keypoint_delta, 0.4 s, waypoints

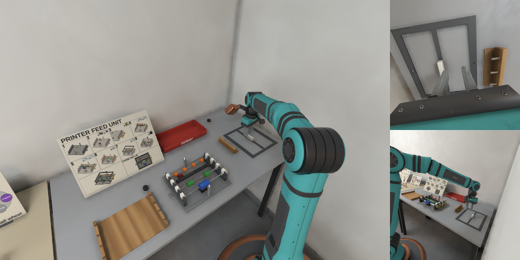R 311 714 891, 1 100 -2, -77 -1 -64, 32. Camera 793, -1 61 79, 100 1 0

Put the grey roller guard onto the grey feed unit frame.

R532528532502499501497500508
